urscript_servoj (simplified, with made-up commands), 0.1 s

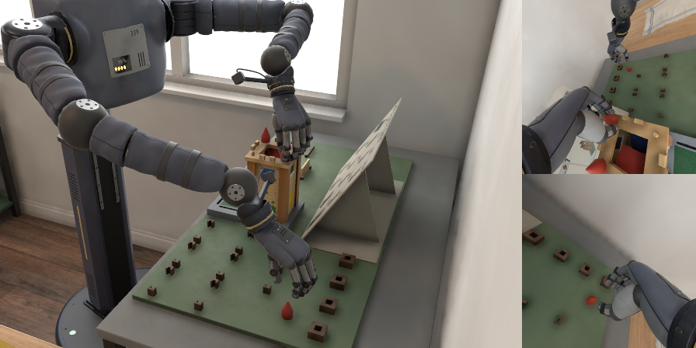R joints 77 17 -97 46 74 -38 23, 746 -126 104, 0 0 -100, 96 27 0, 34, tips 15 22 125, 21 71 125, 4 72 125, -12 72 122, -28 73 109. L joints 90 47 -97 113 60 -54 47, 538 117 224, 2 0 -100, -87 49 -1, 17, tips 15 -31 124, 21 -63 125, 4 -64 125, -13 -58 122, -28 -60 109. Torso joints 761. Base. Camera 1214 -785 784, -56 68 -48, 76 65 2
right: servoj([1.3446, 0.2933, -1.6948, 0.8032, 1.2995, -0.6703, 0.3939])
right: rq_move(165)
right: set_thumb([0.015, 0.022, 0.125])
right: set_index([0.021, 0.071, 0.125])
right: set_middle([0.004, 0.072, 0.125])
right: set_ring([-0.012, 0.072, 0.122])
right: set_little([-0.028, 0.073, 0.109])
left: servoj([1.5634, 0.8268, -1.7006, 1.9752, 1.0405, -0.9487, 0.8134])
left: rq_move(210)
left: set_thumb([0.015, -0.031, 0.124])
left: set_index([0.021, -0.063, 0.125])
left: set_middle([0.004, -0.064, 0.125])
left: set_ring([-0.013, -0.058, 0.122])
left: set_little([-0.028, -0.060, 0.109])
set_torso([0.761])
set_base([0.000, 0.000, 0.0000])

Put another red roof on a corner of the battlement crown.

right: rq_move(164)
right: set_middle([0.004, 0.071, 0.125])
right: set_little([-0.028, 0.074, 0.109])
left: servoj([1.5591, 0.8259, -1.7016, 1.9734, 1.0356, -0.9455, 0.8150])
left: rq_move(249)
left: set_thumb([0.016, -0.040, 0.122])
left: set_index([0.021, -0.056, 0.123])
left: set_middle([0.004, -0.063, 0.124])
left: set_ring([-0.013, -0.059, 0.122])
